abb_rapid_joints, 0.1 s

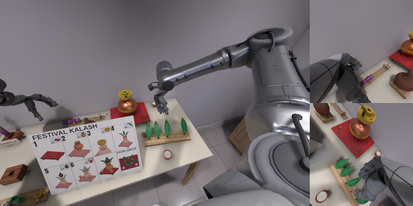R joints 87 74 -97 124 86 -68 63, 520 -284 918, -55 -8 -83, 83 3 -56, 37, tips 14 24 134, 25 77 135, 6 78 136, -11 78 131. L joints 77 53 -78 59 119 -50 -4, 803 293 923, -22 -32 -92, -92 38 8, 99, tips 9 7 134, 25 -109 135, 6 -109 135, -12 -110 131. Torso joints 693. Base. Head -26 42. Camera 132 -37 1398, 66 -33 -67, -44 -90 0
T_ROB_R: MoveAbsJ [86.7,74.1,-96.9,124.1,85.5,-68.0,63.4], vmax, fine, tool0;
T_ROB_R: g_MoveTo 37.5;
T_ROB_R: Set_thumb [14.2,24.1,134.1];
T_ROB_R: Set_index [24.7,77.4,135.4];
T_ROB_R: Set_middle [6.2,78.2,135.7];
T_ROB_R: Set_ring [-11.3,78.0,131.4];
T_ROB_L: MoveAbsJ [76.6,52.9,-77.7,59.1,119.0,-50.1,-3.7], vmax, fine, tool0;
T_ROB_L: g_MoveTo 99.1;
T_ROB_L: Set_thumb [9.3,6.7,133.5];
T_ROB_L: Set_index [24.7,-108.6,135.2];
T_ROB_L: Set_middle [6.3,-108.6,135.4];
T_ROB_L: Set_ring [-11.7,-109.7,131.5];
Set_torso [693.1];
Set_base [0.0,0.0,0.0];
Set_head [-26.1,42.0];

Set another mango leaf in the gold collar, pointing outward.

T_ROB_R: MoveAbsJ [81.6,75.5,-97.8,121.2,80.4,-64.5,75.3], vmax, fine, tool0;
T_ROB_R: Set_thumb [14.0,24.0,134.1];
T_ROB_L: MoveAbsJ [76.6,52.9,-77.7,59.0,119.0,-50.1,-3.7], vmax, fine, tool0;
T_ROB_L: g_MoveTo 99.4;
T_ROB_L: Set_thumb [8.7,6.9,133.8];
Set_head [-26.0,42.0];
